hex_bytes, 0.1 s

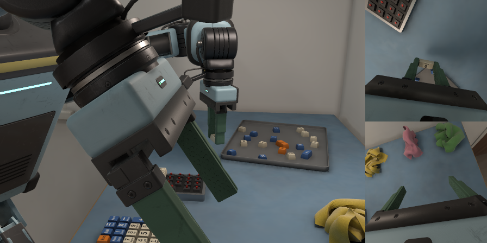R 25 153 261, 56 83 -9, -15 -1 -99, 110. L 78 291 867, 1 100 1, -27 0 96, 36. Base. Camera 363, 0 28 96, 100 -1 0

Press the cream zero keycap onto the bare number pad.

8008008008008008000009447578167F88078C9B67800800800
